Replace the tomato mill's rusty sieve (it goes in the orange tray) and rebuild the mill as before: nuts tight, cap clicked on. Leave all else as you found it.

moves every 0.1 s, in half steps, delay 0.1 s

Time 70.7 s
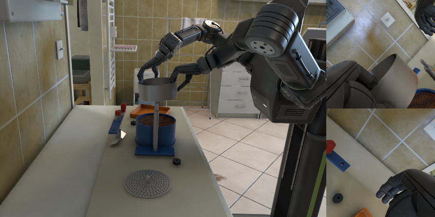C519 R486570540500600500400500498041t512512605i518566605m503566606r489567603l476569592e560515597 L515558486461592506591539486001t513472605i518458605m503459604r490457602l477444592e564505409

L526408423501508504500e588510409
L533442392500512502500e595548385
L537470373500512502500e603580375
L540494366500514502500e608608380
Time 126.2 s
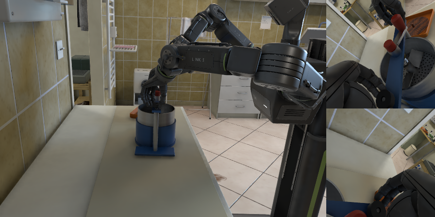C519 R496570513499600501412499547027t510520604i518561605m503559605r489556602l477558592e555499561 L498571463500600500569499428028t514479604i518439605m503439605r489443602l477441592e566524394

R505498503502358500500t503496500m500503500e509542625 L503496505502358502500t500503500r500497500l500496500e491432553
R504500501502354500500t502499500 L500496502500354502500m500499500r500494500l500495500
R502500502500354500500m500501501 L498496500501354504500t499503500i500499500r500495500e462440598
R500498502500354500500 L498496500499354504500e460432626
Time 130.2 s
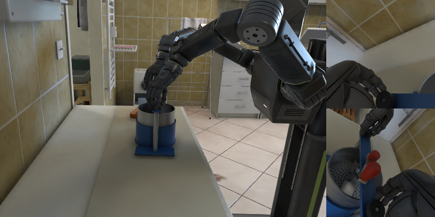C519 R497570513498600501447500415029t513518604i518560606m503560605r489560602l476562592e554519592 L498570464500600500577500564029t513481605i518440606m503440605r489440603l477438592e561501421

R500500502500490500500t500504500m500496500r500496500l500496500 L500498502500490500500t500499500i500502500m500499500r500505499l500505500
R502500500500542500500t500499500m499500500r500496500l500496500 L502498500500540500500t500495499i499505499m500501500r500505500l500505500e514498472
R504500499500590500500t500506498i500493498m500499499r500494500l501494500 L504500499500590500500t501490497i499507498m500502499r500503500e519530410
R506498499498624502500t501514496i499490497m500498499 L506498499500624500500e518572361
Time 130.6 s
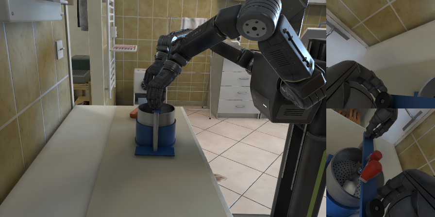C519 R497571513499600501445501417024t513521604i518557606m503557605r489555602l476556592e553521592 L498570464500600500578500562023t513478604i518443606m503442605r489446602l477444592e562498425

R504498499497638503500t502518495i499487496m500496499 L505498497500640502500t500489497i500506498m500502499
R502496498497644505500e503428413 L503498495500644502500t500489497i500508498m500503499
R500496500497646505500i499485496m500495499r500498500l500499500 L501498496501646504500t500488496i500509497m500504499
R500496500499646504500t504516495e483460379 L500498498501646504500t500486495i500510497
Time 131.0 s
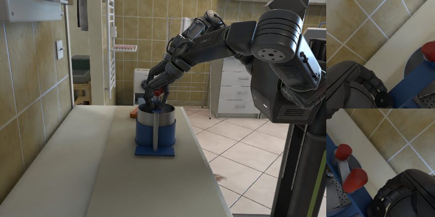C519 R497571513500600501402501479020t511524604i518557606m503556605r489551602l477552592e557505583 L498571464502600499599498489021t514475604i518443605m503442605r489447602l477445592e565509404

R500496500499642504500t503513497i499489497m501496499r500499500e487466366 L499496496503642503500t500489497i500508498
R502496500501620504500t500505499i500497499m500500499r500501500 L497496497503620505500t500496499i500502500m500501500
R502498500501592504500t499501500i500501500m500502500r500502500l500501500 L498496498505592503500t500501500i500499500m500499500r500499500l500499500
R502498502500554502500t500500499i500502500m500503500r500503500l500502500 L498496500505554503500i499498500m500498500r500498500l500498500
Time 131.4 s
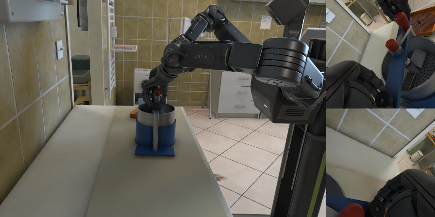C519 R497571513499600500415499552021t511522604i518557606m503555605r489550602l477552592e555499564 L498571463500600499565499424021t515476604i518443605m503442605r489447602l477445592e566521394

R502498502500516502500t501499499i500503500m500503500r500503500l500503500 L500498502502516502500t499501500i499498500m500497500r500497500l500497500
R502498502502460500500t501499500i500503500m500503500r500503500l500504500e507498529 L501498504500460500500t499502500i500497500m500497500r500497500l500497500
R502498502502410500500t501496500i500506500m500505500r500507500l500507500 L503498503500410500500t499503500i500496500m500497500r500496500l500496500
R503498503502376500500t502495500i500504499r500510500l500510500 L503498503500378500500t499503500m500499500
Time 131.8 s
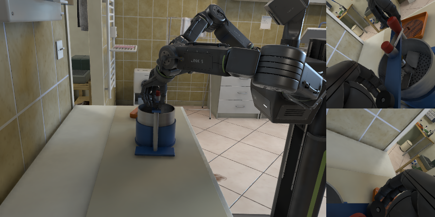C519 R497570513498600501416498554027t511520604i518560606m503559605r489554602l477556592e554499560 L498571463500600500564500423027t514479604i518440605m503439605r489444602l477442592e565525394

R505498503502360500500t502497500e513530624 L503496505500362502500t499503500r500496500l500496500
R505498503502356500500 L501496504500356502500t499503500r500495500l500495500e481434564
R502500502502354500500i500499500 L498496502501354504500m500499500
R500500502500354500500 L498496500499354504500e460442605
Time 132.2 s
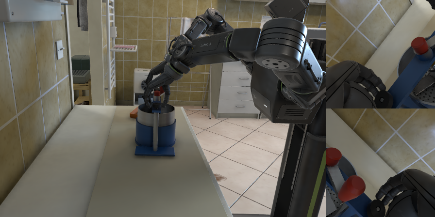C519 R497571513500600502402500480034t513516604i518563605m503562605r489563602l477564592e557503578 L498571464502600500599498489032t513483604i518437605m503438605r489438602l477437592e567513400

R498498502498358500500t500503500i500498500m500498500r500497500l500497500 L500496500499358504500t499497500i500503500m501502500r500504500l500503500e466428633
R499496504497380503500t500504500i500496500m500496500r500495500l500495500 L502496500497380503500t499495500i500505500m501504500r500506500l500505500e479428636
R499496504497410503500i500496500r500495500l500495500 L504494499497410503500i500505500m500504500r500506500e492440619
R502496502497446503500t500504500i500496500m500496500r500495500l500495500 L504496499498446502500t500496500i500505500m500504500r500504500l500505500
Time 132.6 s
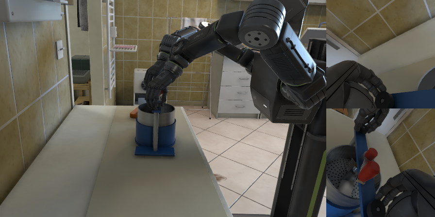C519 R497571513499600502443501418028t513519604i518560605m503560605r489560602l477561592e554517591 L498571464500600501580499560027t512480604i518441605m504440605r489442603l477439592e561502418

R503498497498484500500i500496500m500496500 L503496497498484500500t500497500i500502500m500504500
R503500497500540500500t500503500i500501500 L503498497500538500500i500503499m500501500r500503500l500504500e511498475
R503498497500590500500t500499500i500499500m500501500r500497500l500497500 L504500499500590500500t501492498i500505498m500501499e517530410
R505498497498624500500t501506499i500496499m501500500 L506500499500624500500t501488496i500506498m500501499e517568365
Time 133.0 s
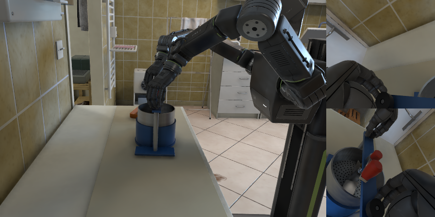C519 R497571514499600501445500417023t513522604i518559605m503556605r489556602l477557592e553521593 L498570464500600500578500562023t513478604i518443605m503443605r489445603l477444592e562498425

R503498497497638503500t501513496i500491498m500498499 L505500497500640500500t501487496i500506499m500503499e521592354
R500498498497644503500t502518495i499489497m500495498e503430413 L503498495500644502500t500488496i499508498m500505498
R498496502497646505500t502515495m500494498 L501498496501646504500t500487496i499510498
R498496502497648505500t502516495i499490497m500493498r500498500l500499500e484464381 L500498498501646504500
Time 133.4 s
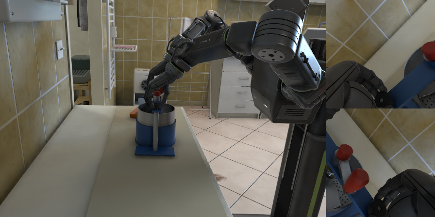C519 R497571513501600501402501479021t513524604i518558605m503557605r489553602l477555592e557505582 L498571464502600500599498490020t514475603i518443605m503442605r489446602l477445592e565509404

R498496502499642506500t501512497i500492498m500495499r500499500e487468368 L498498498501642504500t500489497i500508498m501505499r500501500l500501500
R500496502501620504500t499504499i500498500m500499500 L498496498503620503500t500496499i500502499m500501500
R502496502501590504500t499500500i500501500m500502500r500502500l500501500 L498496498505592503500t501500500i500499500m500499500r500499500l500499500
R503498503500552502500t499500500i500502500m500503500r500503500l500503500 L498498500505554503500t500501500i500498500m500498500r500498500l500498500
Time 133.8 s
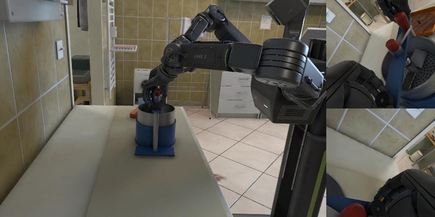C519 R497571513499600500415499552022t513522604i518557605m503557605r489552602l477554592e555499564 L498571463501600499565499424021t515476604i518443605m503442605r489447602l477446592e566522395

R503498503500516502500t500499500i500503500m500503500r500504500l500504500 L500498502502518502500t499501500i500498500m500497500r500497500l500497500
R503500503500460500500t500499499i500503500m500503500r500503500l500504500e505498530 L502498502500462500500t498501499i500497500m500497500r500496500l500496500
R502500502502410500500t500498499i500503500m500503500r500503500l500503500 L503498503500410500500t498502499i500497500
R503498503502376498500 L503498503500376500500t498502499
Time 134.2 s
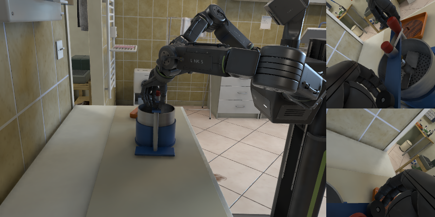C519 R497571513498600501416498554028t513520604i518561605m503560605r489556602l477558592e555499559 L498571463500600500563500423027t515479604i518440605m503439605r489443602l477442592e565525394

R505498503502360500500t500499500e513532624 L503496505500362502500t499501500r500499500l500499500e505412552
R503498503502354500500 L501496504500356502500t499502501r500494500l500494500e484432565
R502498502500352500500t500498501r500505500l500505500 L498496502501354504500t499503501i500499500m500499500
R500498502500354500500 L498496500499354504500t499503501r500496500l500496500e458444606
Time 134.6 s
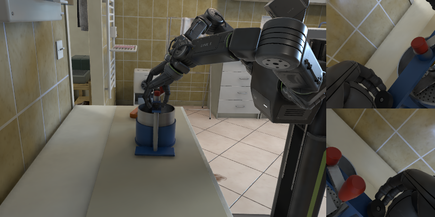C519 R497571513500600502402500480031t513519604i518562605m503562605r489558602l477560592e557503578 L498571464502600500599498489030t514481604i518438605m503439605r489439603l477437592e567513400

R498496502498358502500t500501501i499498500m501497500r500496500l500496500 L500496500499358504500t499499501i500502501m500502501r500505500l500503500e464430631
R499496504497380503500t500505500i499495500m501495500r500494500l500495500 L502496500497380503500t499496500i500504500m500504500e477430634
R499496504497410503500m500495500l500495500 L504496499497408503500t500495500i500505500m500504500r500506500l500504500e489442617
R500498502496446501500t500505500i500495500m500495500 L504496499498446500500t500495500i500506500m500505500r500504500l500505500
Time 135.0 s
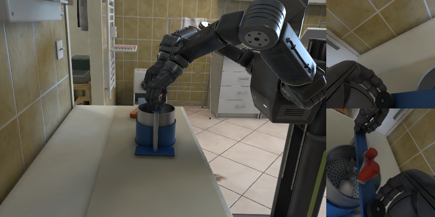C519 R497571513499600502443501418026t513520604i517559605m504559605r489556602l477558592e554517591 L498571464500600501580499560027t512480604i518441605m503441605r489442603l477439592e561502418

R503498497498484500500t500504499i500498499m500500499r500498500l500498500 L504496499498484500500t500498500i499502500m501500500
R503500497498540500500t501511497i500494498m500499499 L503498497500540500500t501493498i499504498m500501499r500503500l500505500e513498477
R503498497498590500500t501513496i500493498m500499499 L504500499500590500500t501488497i499506498m500502499e521522418
R505498497498624502500t501509498i500495499m500499500 L504500499500624500500t501487496i500507498m500503499e520566367
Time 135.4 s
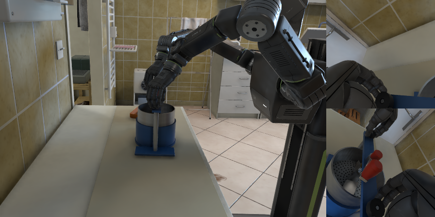C519 R497571514499600501444500417023t513523604i518559605m503557604r489554602l477556592e553521593 L498571464500600500578500562022t513477604i517443605m503442605r489446603l476444592e562498425

R503498497498638502500t501509498i500494499m500498500 L503498497500640500500t500487496i500508498m500503499e520594352
R502498498497644503500t502511497i499492498m500497499e503430411 L501498496500644502500t500487496i500509498m500505499
R500496500497646505500t503512496i499491498m500496498 L501498496501646504500t500486495i500509497
R498496500497646505500t503514496i499491498m500495498e482464381 L500498498501646504500t500484495i499511498m501506499r500502500l500501500
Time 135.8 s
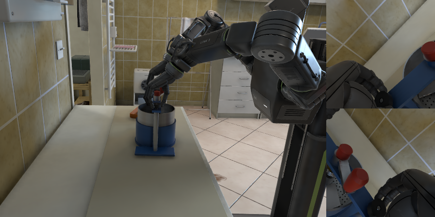C519 R497571513500600501402501479022t512524604i518559605m503558605r489554602l477556592e557505582 L498571464502600500599498489020t514475604i518443605m503442605r489447603l477445592e565509404

R498496500499638504500t502515496i499490498e485468370 L500496498503638503500m501507498l500502500
R500496500501600504500t501517495i500490498m500495499r500499500l500498500 L498496498503600505500
R502496502503556503500t502518494r500498500 L498496498505556503500
Rt503519494
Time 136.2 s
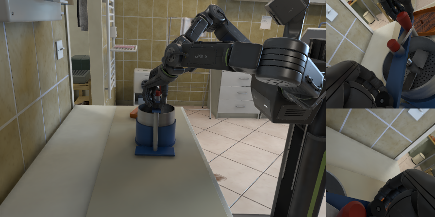C519 R497571513499600500412499547021t512523604i518557605m503556605r489554602l476555592e555499565 L498571464500600500569500428020t514476604i518444606m504443605r489448603l476447592e566521394

hold
R500498502500502500500
L500498502500502502500t498483494i500510497m500505498
hold
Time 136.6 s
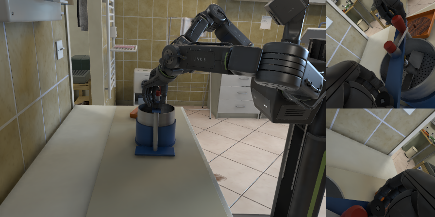C519 R497571513498600501415498552021t513523604i518557605m503556605r489552602l476554592e555499561 L498571463500600501565500424020t515476604i518444606m504444605r489449603l476447592e566524394

hold
hold
R500498502500520500500t501509498i499495499m500497499 L498498500500518500500t499491498i499505499m500503499
R500498502498536500500t501500500i500500501m500499500 L498498500500534500500t501500500i499500500m500501500
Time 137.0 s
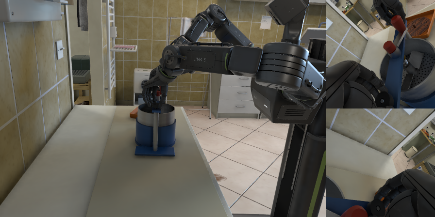C519 R497571513498600501415498553021t513523604i518557605m503556605r489552602l476554592e555499561 L498571464499600501564501423020t514476604i518444605m503443605r489449603l476447592e566524393

R500498502500532500500t500499500i500501500m500501500r500501500l500501500 L498498500500532500500t500501500i500499500m500499500r500499500l500499500
R500498502500510500500t500499500i500502500m500502500r500502500l500502500 L500498500500510500500t499501500i500498500m500498500r500498500l500498500
R502500502502458498500t500499500i500503500m500503500r500503500l500503500e505498534 L502498502498460500500t498501500i500498500m500497500r500497500l500497500
R502500502502410498500t500498500i500503500m500504500r500504500l500504500 L502498502498410498500t498502500i500497500m500496500r500496500l500496500
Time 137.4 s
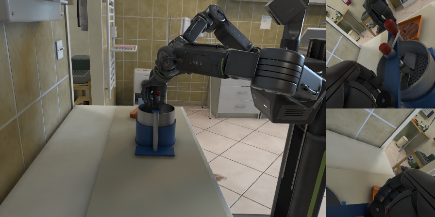C519 R497571513498600501422498563025t512520604i518559606m503558605r489553602l476556592e554499558 L498571463500600501555501416024t516479605i518442606m503442605r489447603l476446592e565526394

R505500503502376498500t501496499i500503499m500504500r500509500l500509500 L503498505500376500500t498505500i500495500m500496500r500491500l500491500e517418529
R505498505500360500500t500495499 L503496505500362502500i500495499r500491500l500491500
R505498503500354500500t500497500i499501500e511548625 L501496504501356504500i500498499
R502498502500354500500m501501500 L500496502501354504500t499501500
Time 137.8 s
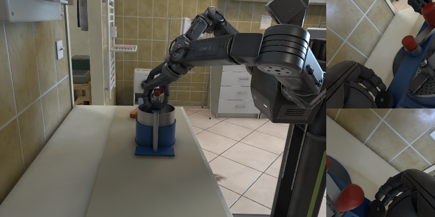C519 R497571513500600501400500500033t513516604i518562605m503562605r489562602l476564592e556501573 L498571464501600500595498469033t514483605i518436605m503438605r489438603l476436592e567515397

R500496502500354502500 L498496500501354504500
R498496502498358502500t500503500i500497500m500498500r500497500l501497500 L500496500498358502500t499496500i499502500m500502500r500504500l500502500e460442626
R498496502498380502500t500505500i500495500m500496500r500494500l501495500 L502496502498380502500t499494500i499504500m500505500r500506500l500504500e473440629
R498498502497410503500t500505500i500495500m500496500 L502496502498410502500r500506500e489444615
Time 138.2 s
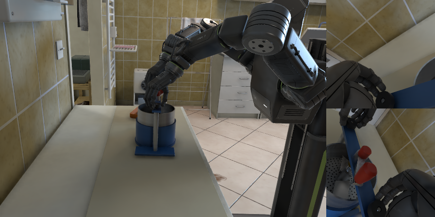C519 R497571513500600502431501427032t513517604i518561605m503562605r489561602l477563592e555513590 L498571463501600501588499548031t513482605i518438605m503439605r489439603l476436592e562505412

R500498502496446501500t500504500i500495500m500496500r500495500l500496500 L504496499498446502500t500495500i500504500m500505500r500505500l501505500
R504498499498484500500t500504500i500499499m500496500l500496500 L503498497498484500500i500503500m500504500l501505500
R504500499500540500500t500504500 L503498497498540500500t500501500i500504501m501500500e511498477
R503498497500590500500t500504499i500495499m500501500r500497500l500495500 L504500499500590498500t501496499i500501500m500501499r500503500l500504500e521524418
